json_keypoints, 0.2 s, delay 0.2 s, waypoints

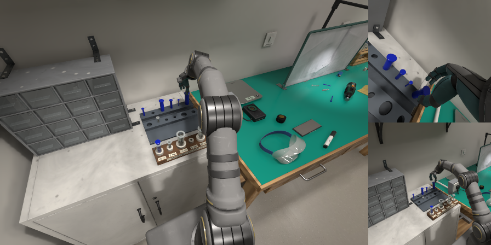R 633 -153 123, -1 0 -100, 100 -1 -1, 38, tips 12 14 104, 20 64 105, 5 65 105. Base. Head -24 46. Camera 14 125 602, 63 -28 -72, -41 -91 0
{"arm": {"points": [633.8, -153.0, 243.5, 603.9, -153.0, 123.7, 661.6, -153.4, 123.2], "thumb": [12.3, 14.1, 104.0], "index": [19.7, 64.1, 105.2], "middle": [4.9, 64.6, 104.9]}, "base": [0.0, 0.0, 0.000], "head": [-0.420, 0.803]}

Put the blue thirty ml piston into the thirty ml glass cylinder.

{"arm": {"points": [655.1, -176.2, 230.8, 626.3, -176.4, 110.8, 683.9, -176.9, 110.8], "thumb": [12.4, 13.8, 104.0], "index": [19.7, 64.1, 105.1]}, "base": [0.8, 0.0, 0.000], "head": [-0.411, 0.794]}
